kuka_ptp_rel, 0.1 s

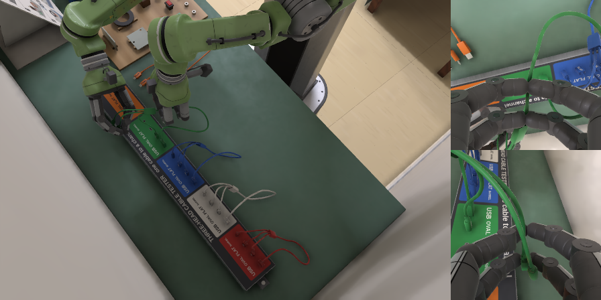R joints 8 9 41 37 78 -83 15, 662 -90 77, 42 71 -56, 91 -32 27, 0, tips 18 -4 146, 18 8 146, -18 8 147, -18 -12 147. L joints -23 15 45 53 130 135 32, 571 -10 141, 10 -6 -99, 50 87 0, 0, tips 18 8 131, 18 -5 131, -18 -6 131, -18 7 131. Torso joints 735. Base. Camera 856 308 980, -32 -17 -93, -61 79 6

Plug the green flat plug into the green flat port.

R: PTP_REL {A1 0.25, A2 0.20, A3 -0.14, A4 -0.89, A5 2.70, A6 -2.05, A7 0.76}
R: GRIP(0.1)
L: PTP_REL {A1 0.81, A2 -0.72, A3 1.04, A4 -0.37, A5 0.33, A6 0.26, A7 -4.72}
